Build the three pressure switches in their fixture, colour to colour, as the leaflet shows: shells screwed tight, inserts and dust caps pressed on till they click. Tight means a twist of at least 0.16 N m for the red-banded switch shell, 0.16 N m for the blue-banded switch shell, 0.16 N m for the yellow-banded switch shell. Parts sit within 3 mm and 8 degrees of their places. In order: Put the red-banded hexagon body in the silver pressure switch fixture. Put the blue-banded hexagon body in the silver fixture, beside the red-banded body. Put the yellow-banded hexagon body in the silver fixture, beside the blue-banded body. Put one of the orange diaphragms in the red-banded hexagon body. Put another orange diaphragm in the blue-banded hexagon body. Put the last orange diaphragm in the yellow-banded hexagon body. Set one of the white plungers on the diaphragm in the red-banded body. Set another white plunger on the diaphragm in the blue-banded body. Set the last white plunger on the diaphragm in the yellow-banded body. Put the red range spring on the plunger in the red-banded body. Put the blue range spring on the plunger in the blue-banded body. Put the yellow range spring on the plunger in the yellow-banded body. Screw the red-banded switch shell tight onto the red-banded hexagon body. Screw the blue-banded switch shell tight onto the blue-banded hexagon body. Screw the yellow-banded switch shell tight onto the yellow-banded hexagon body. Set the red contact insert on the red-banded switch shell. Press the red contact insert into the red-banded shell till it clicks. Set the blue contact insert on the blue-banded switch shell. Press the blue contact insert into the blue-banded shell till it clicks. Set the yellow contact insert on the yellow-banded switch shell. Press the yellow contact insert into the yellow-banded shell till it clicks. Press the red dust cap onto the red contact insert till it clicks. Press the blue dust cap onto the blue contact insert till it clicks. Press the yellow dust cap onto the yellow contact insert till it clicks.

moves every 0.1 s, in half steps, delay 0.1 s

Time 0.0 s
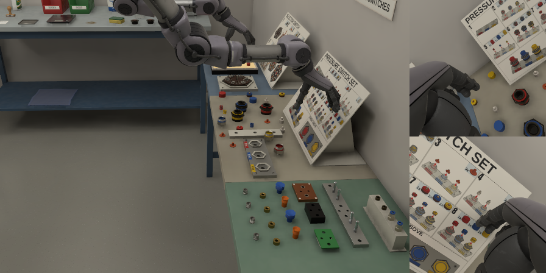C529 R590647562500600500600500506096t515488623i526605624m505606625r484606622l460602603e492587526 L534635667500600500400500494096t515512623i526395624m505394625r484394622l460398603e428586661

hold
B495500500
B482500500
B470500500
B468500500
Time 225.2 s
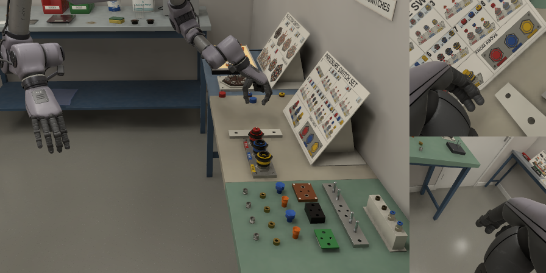C529 R401644502500600500556500417096t515488623i526605624m505606625r484606622l460602603e345620590 L550668617500600500400500509045t515483624i523424625m505423625r489460566l473463559e478610689

B473511498
B489504499
hold
hold
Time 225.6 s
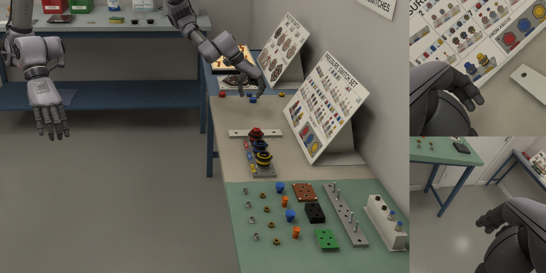C529 R396645518500600500555500416096t515488623i526605624m505606625r484606622l460602603e342620604 L546668632500600500400500509045t515483624i523424625m505423625r489460566l473463559e475610702

hold
hold
hold
hold
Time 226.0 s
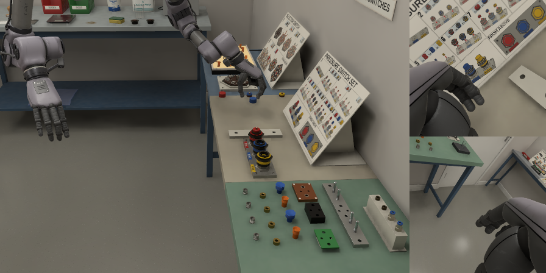C529 R396644517500600500555500417096t515488623i526605624m505606625r484606622l460602603e342620603 L546668631500600500400500509045t515483624i523424625m505423625r489460566l473463559e475610701

L502502524500488500500
L505506551500474500500
L509510575500468500500
L511512589500470500500
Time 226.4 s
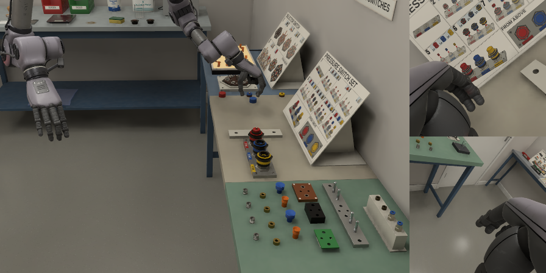C529 R396644517500600500555500417096t515488623i526605624m505606625r484606622l460602603e342620603 L546668636500600500400500500045t515483624i523424625m505423625r489460566l473463559e477607705

L512512600500470500500
L512514604500470500500
L511518606502468501500
L513520602502470501500
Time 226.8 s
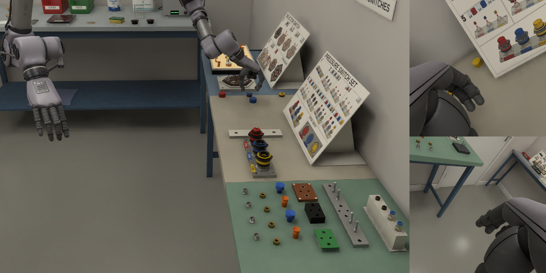C529 R396644517500600500555500417096t515488623i526605624m505606625r484606622l460602603e341620603 L549672660500600500403500474045t515483624i523424625m505423625r489460566l473463559e485593718

L513520600500470500500
L511522601500470500500
L512528600500470500500
L510532591500470500500
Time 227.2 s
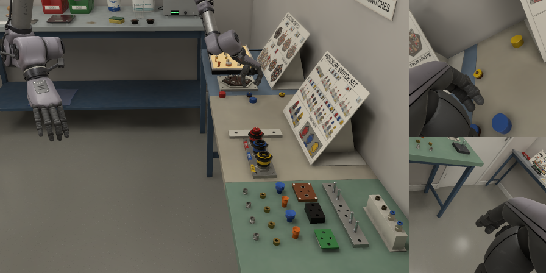C529 R396644517500600500555500417096t515488623i526605624m505606625r484606622l460602603e341620603 L551676682500600500412500453045t515483624i523424625m505423625r489460566l473463559e493579724

L508536573500472500500
L504536548502476501500
L500524523502486501500
L500508506
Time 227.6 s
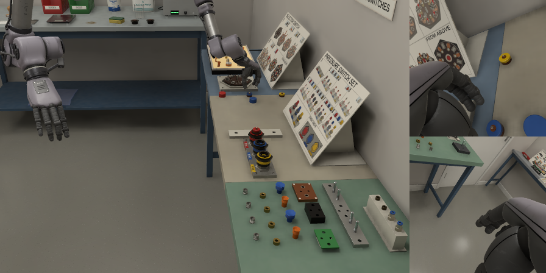C529 R396644517500600500555500417096t515488623i526605624m505606625r484606622l460602603e342620603 L553684696500600500422500437045t515483624i523424625m505423625r489460566l473463559e492580724

hold
L501500498500500500500
L501502498t500498500i500501500m500502500
L501514498t500495500i500504500m500505500
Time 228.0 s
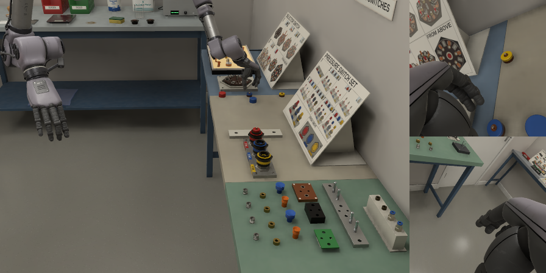C529 R396644517500600500555500417096t515488623i526605624m505606625r484606622l460602603e342620603 L553684696500600500423500437045t515483624i523424625m505423625r489460566l473463559e491581724

L499528497t500495500m500505500
L496534499t500496500i500504500m500505500
L498532499t500496500i500504500m500505500
L502526501i500504500m500505500
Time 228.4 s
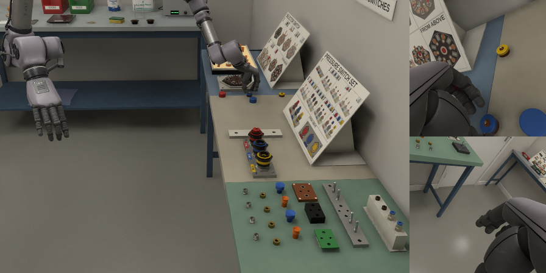C529 R396644517500600500555500417096t515488623i526605624m505606625r484606622l460602603e342620603 L552690696500600500423500437035t515478624i523428625m505429625r489460566l473463559e487587721

L500520500t500496500i500504500m500505500
L500512500t500496500i500504500m500505500
L500504500t500496500i500504500m500505500
Lt500496500i500504500m500505500
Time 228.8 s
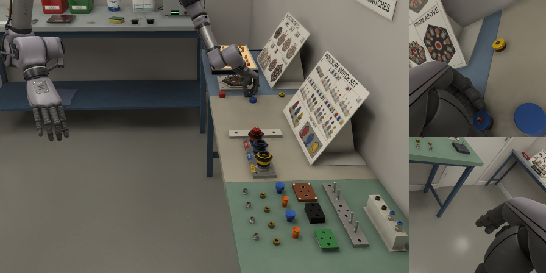C529 R396644517500600500555500417096t515488623i526605624m505606625r484606622l460602603e342620603 L553694696500600500423500437025t515474624i522433625m505436626r489460566l473463559e484592718

Lt500496500i500504500m500506500
Lt500501500i500504500m500500499
L500498500t500496499i500501500m500502499
L501494498500502500500t501489497i500502499m500505497r500500498l500500499
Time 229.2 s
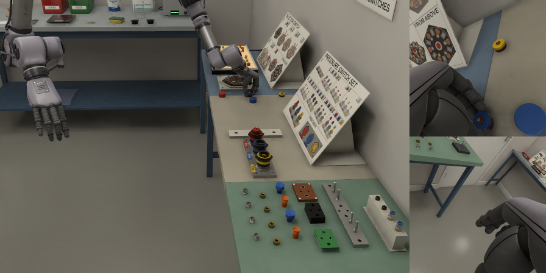C529 R396644517500600500555500417096t515488623i526605624m505606625r484606622l460602603e342620603 L553694696500600500423500437022t515474625i522437625m505438626r489460566l473463559e484592718

L500476489500510500500t502483495i500504498m500508497r500500497l500500497
L499458474500518500500t501487497m500506498
L500452447500522500500i500506499m500507498r500500497
L499452419500526500500r500500497l500500498
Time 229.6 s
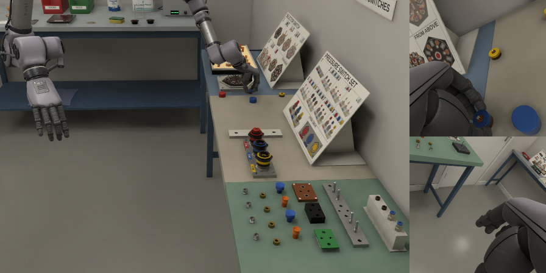C529 R396644517500600500555500417096t515488623i526605624m505606625r484606622l460602603e342620603 L552689693500600500418500442019t515471624i522436625m505438625r489460564l473462557e486587721

L497458401500526500500t501487496i499507498m500508496l500500498
L495464394500528500500t501485496m500509496r500500497l500500498
L495472394499526502500t501484495i499508497l500499498
L496474391499526502500r500499497l500499498
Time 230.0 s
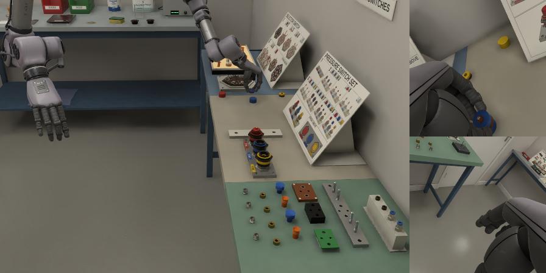C529 R396644517500600500555500417096t515488623i526605624m505606625r484606622l460602603e342620603 L552680674500600500409500459018t515471624i522436625m505439625r489460560l473463554e487589720

L496476391500528500500r500499497l500499498
L496478391498528499500t501486496i500506498m500507497l500499498
L496482391498526499500t501489497i500505499m500506498r500499498
L496484392500526500500l500499499
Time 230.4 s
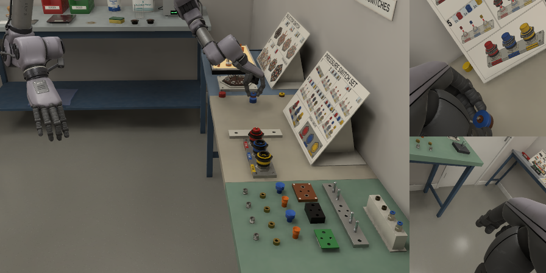C529 R396644517500600500555500416096t515488623i526605624m505606625r484606622l460602603e342620603 L551674647500600500402500481018t515471624i522436625m505439625r488459557l473461552e482602710

L494486390500526500500r500498499l500499499
L497486389498528499500
L496488391498528499500
L496490391500526500500
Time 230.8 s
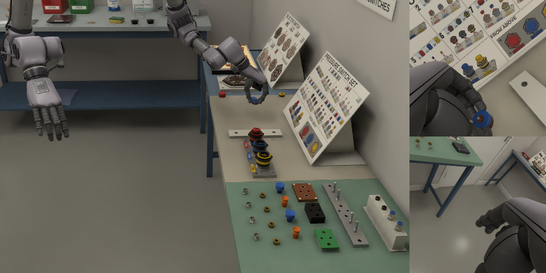C529 R396644517500600500555500416096t515488623i526605624m505606625r484606622l460602603e342620603 L550671626500600500400500498019t515471624i522436625m505439626r488457555l472460551e476616691

L496492391500526500500
L497492389500528500500
L496496391498526499500
L494498390498526499500
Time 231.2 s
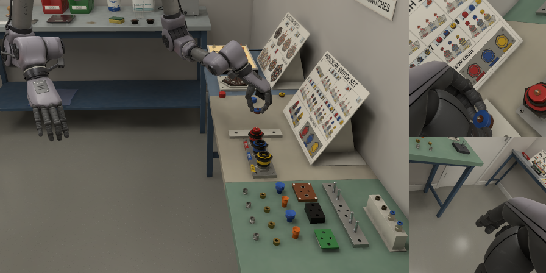C529 R396644517500600500555500416096t515488623i526605624m505606625r484606622l460602603e342620603 L550669599500600500402500522019t515471624i522436625m505439626r488457555l472460551e472623669

L494500392500526500500t501488497
L496504392500526500500t501486496i499507498m500508497
L497512395498528499500t501485496i499508498
L498518404498526499500t501484495m500509496
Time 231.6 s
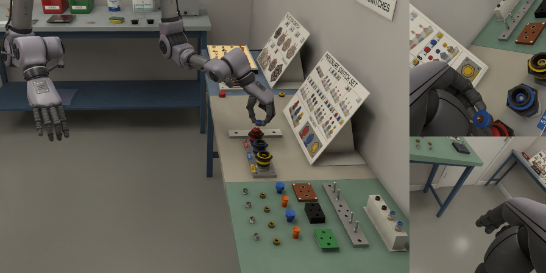C529 R396644517500600500555500416096t515488623i526605624m505606625r484606622l460602603e342620603 L549670575500600500408500540019t515471624i522436625m505439626r488457555l472460551e471625648

L497526431498522499500
L498530457497518501500
L499522485
L501508498500502500500
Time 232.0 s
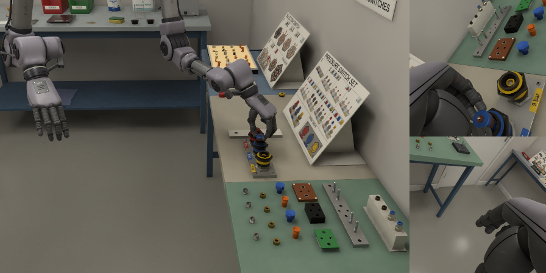C529 R396644517500600500555500416096t515488623i526605624m505606625r484606622l460602603e342620603 L548675562500600500416500554018t515471624i522436625m505439625r488457555l472460551e474623636

hold
hold
L501504504
L501506504
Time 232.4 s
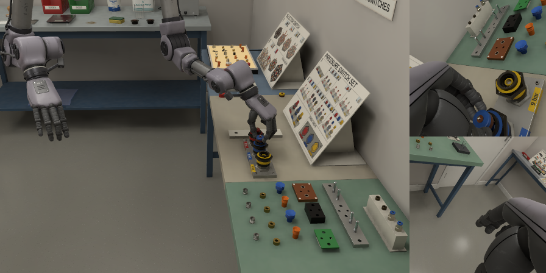C529 R396644517500600500555500417096t515488623i526605624m505606625r484606622l460602603e342620603 L548676562500600500416500554018t515471624i522436625m505439625r488457555l472460551e474623635

L501510504
L499510502
L500508500
hold
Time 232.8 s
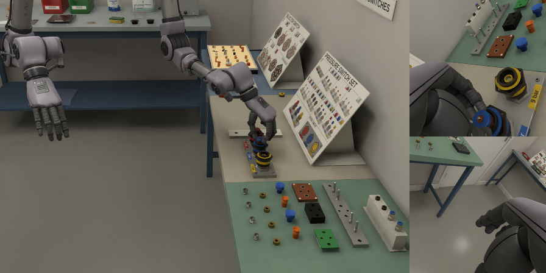C529 R396644517500600500555500417096t515488623i526605624m505606625r484606622l460602603e342620603 L548677562500600500416500554018t515471624i522436625m505439625r488457555l472460551e474623636

hold
hold
Lt500492498i500504499m500504499
L497502501500498500500t500501500i500501500m500501500
L497502501500500500500i500499500m500499500
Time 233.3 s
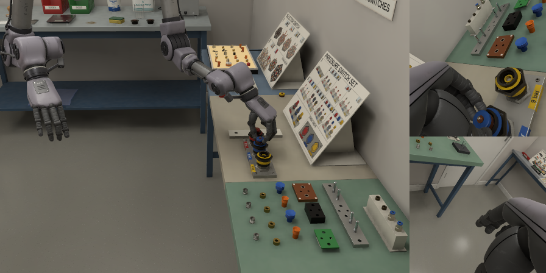C529 R396644517500600500555500417096t515488623i526605624m505606625r484606622l460602603e342620603 L549677562500600500416500554018t515471624i522436625m505439625r488457555l472460551e474623636

L500502500500504500500m500499500
L500504500500502500500t500500499i500499500m500499500
L500502500t500501500i500498500m500498500
L497496501t500503500i500496500m500495500
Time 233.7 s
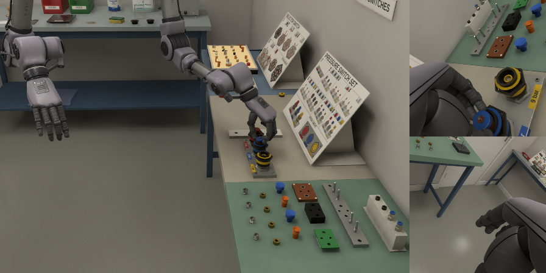C529 R396644517500600500555500417096t515488623i526605624m505606625r484606622l460602603e342620603 L549677562501600500416501555022t515474624i522435625m505439625r488457555l472460551e474623636

L497490501i500497500
L499484497t500501500
L499482496t500499500m500498500r500501502l500501502
L499488496m500498500r500501505l500501504
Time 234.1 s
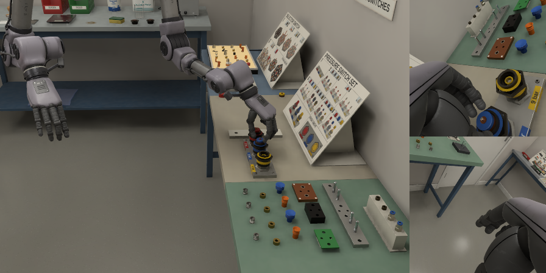C529 R396644517500600500555500417096t515488623i526605624m505606625r484606622l460602603e342620603 L548675562500600500416500554028t515476624i522432625m505434625r488457555l472460551e473623636

Lr500501505l501502506
Lm500499501r500501505l500502505
Lr500501505l500501504
Lt500499500i500502500m500501500r500502505l500500503
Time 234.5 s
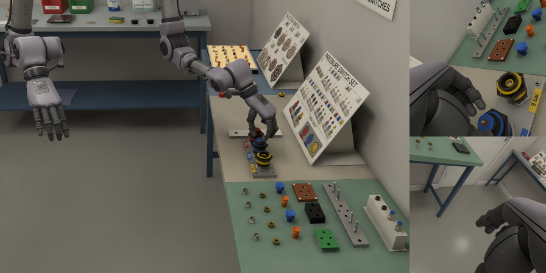C529 R396644517500600500555500417096t515488623i526605624m505606625r484606622l460602603e342620603 L548674562500600500416500555028t515475624i522432625m505432625r488458561l473462557e473623636

Lt500496500i500505500m500504500
Lm500505500r500501502
Lt500496500i500505500m500505500
Lt500496500i500505500m500505500
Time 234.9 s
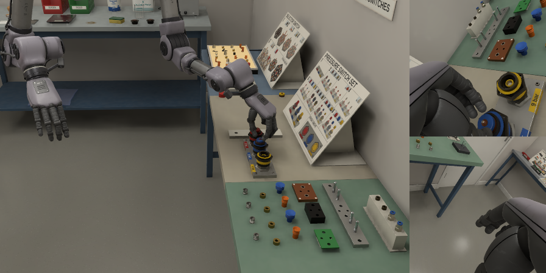C529 R396644517500600500555500417096t515488623i526605624m505606625r484606622l460602603e342620603 L548674562500600500416500555020t515471624i522436625m505436625r489460566l473462559e473623636

Li500505500m500505500
Lt500497500i499506500m500505500
Lt500497500i499506500m500505500
Lt500496500i499506500m500505500
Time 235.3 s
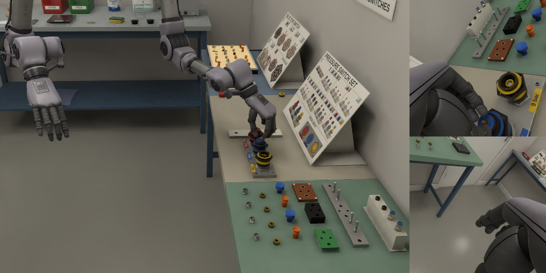C529 R396644517500600500555500417096t515488623i526605624m505606625r484606622l460602603e342620603 L548674562500600500416500554012t515468624i521441626m505441625r489460566l473462559e473623636

Li499506500m500505500
Lt500496501m500505500
L500502500t500496500
L500508500t500495500
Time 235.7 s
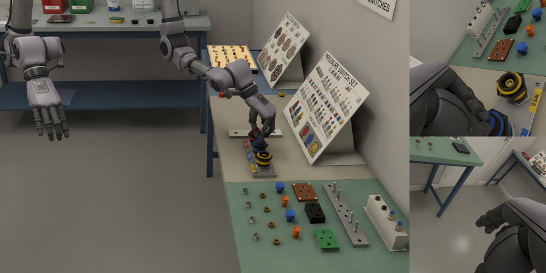C529 R396644517500600500555500417096t515488623i526605624m505606625r484606622l460602603e342620603 L548674562500600500416500554000t515464625i521449626m505448626r489460566l473462559e473623636

L500512500t500494500
L499516502t500495499i500503499m500502499r500500499
L497518501501498503500t501492497i499506498m500503499r500500498l500500498
L497518503r500500497
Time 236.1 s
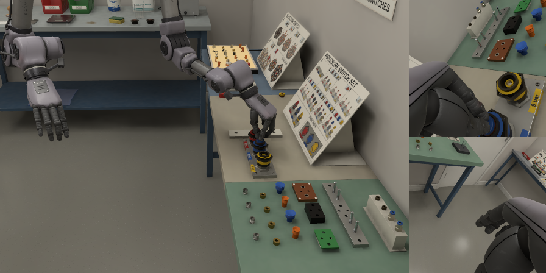C529 R396644517500600500555500417096t515488623i526605624m505606625r484606622l460602603e342620603 L548675562500600499416501554000t515461625i521450626m505451625r489460566l473462559e473623636

Lt501491497i500505498m500503499r500500497l500500497
Lr500500497
Ll500500498
Lr500499498l500499498
hold
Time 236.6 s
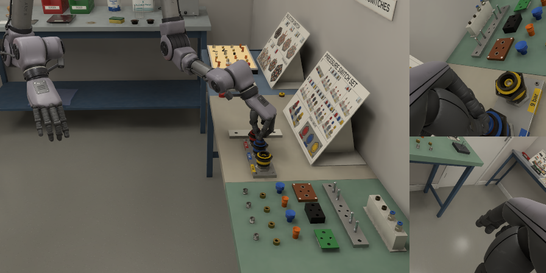C529 R396645517500600500555500417096t515488623i526605624m505606625r484606622l460602603e342620603 L548675561499600500416500554000t514461624i520454624m505454624r489460562l473462556e474622635

hold
L503496520501496498500t501494498i500499500m500498501
L510480544501490498500t501505500i501488503m500486503r500500502l500501502
L520476569501484498500t501519501i502476502m500477502r500501505l500501504
L528484588500482500500t501523501i502474501m500475501r500501505l500501505
